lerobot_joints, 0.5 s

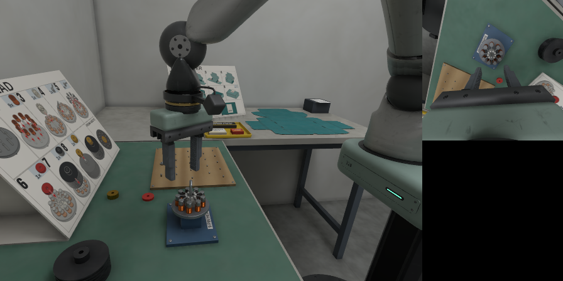R joints -23 39 -24 98 20 48 45, 578 60 917, 0 0 -100, 80 59 0, 50. Torso joints 529. Base. Camera 588 476 1133, -14 -93 -35, -99 14 4
{"j1.pos": -23.5, "j2.pos": 38.5, "j3.pos": -23.5, "j4.pos": 97.7, "j5.pos": 19.9, "j6.pos": 47.8, "j7.pos": 44.6, "grip.pos": 46, "t1.pos": 529.1, "forward.pos": 0.0, "left.pos": 0.0, "turn_left.pos": 0.0}

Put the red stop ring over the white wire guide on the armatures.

{"j1.pos": -21.9, "j2.pos": 38.0, "j3.pos": -21.2, "j4.pos": 96.5, "j5.pos": 17.5, "j6.pos": 48.6, "j7.pos": 36.5, "grip.pos": 46, "t1.pos": 529.1, "forward.pos": 0.0, "left.pos": 0.0, "turn_left.pos": 0.0}
